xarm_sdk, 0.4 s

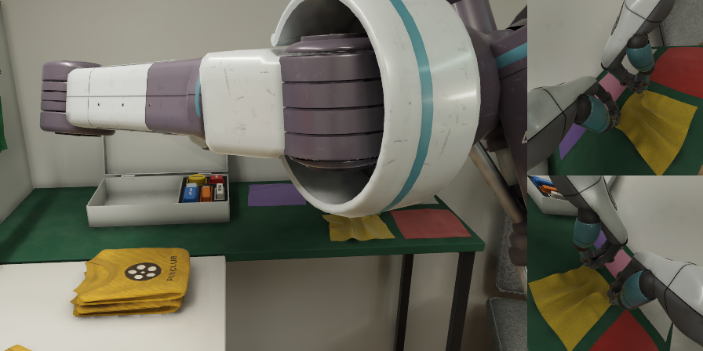R 542 -225 41, 0 0 -100, 100 7 0, 0, tips 21 51 153, 32 61 154, 7 58 153. L 579 -125 41, 0 0 -100, -66 75 0, 0, tips 23 -60 151, 30 -72 153, 6 -58 152. Base. Camera -345 500 519, 84 -41 -35, -44 -90 -1
right.set_servo_cartesian([541.8, -224.8, 40.9, -179.8, 0.2, 93.9])
right.set_gripper_position(0)
right.move_thumb(20.9, 51.5, 153.4)
right.move_index(32.2, 60.8, 154.3)
right.move_middle(6.6, 58.1, 152.9)
left.set_servo_cartesian([579.1, -125.0, 40.9, 179.9, 0.0, -138.4])
left.set_gripper_position(0)
left.move_thumb(22.9, -59.5, 150.6)
left.move_index(30.2, -72.4, 153.5)
left.move_middle(6.3, -58.2, 152.4)
base.move(0.0, 0.0, 0.0)

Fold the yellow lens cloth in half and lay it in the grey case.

right.set_servo_cartesian([539.9, -224.4, 51.8, -179.7, 0.1, 93.9])
right.move_thumb(21.9, 51.5, 153.4)
right.move_index(30.2, 63.8, 155.3)
right.move_middle(5.5, 64.1, 154.9)
left.set_servo_cartesian([578.2, -124.8, 51.8, 179.9, 0.0, -138.4])
left.move_thumb(20.8, -53.3, 151.4)
left.move_index(30.1, -75.9, 154.8)
left.move_middle(5.3, -63.2, 153.4)
base.move(-0.2, -0.1, 0.0)
